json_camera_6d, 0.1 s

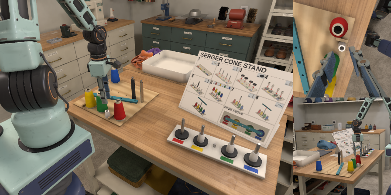R -185 -3 883, 3 84 54, -10 54 -84, 35. Base. Camera 597, -3 -84 -54
{"arm": {"position": [-0.185, -0.003, 0.883], "rotation": [0.994, 0.024, -0.103, -0.100, 0.538, -0.837], "gripper": 0.035}, "base": [0.000, 0.000, 0.000]}

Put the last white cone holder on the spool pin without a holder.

{"arm": {"position": [-0.189, 0.019, 0.901], "rotation": [0.994, 0.037, -0.107, -0.110, 0.541, -0.834], "gripper": 0.035}, "base": [0.000, 0.000, 0.000]}
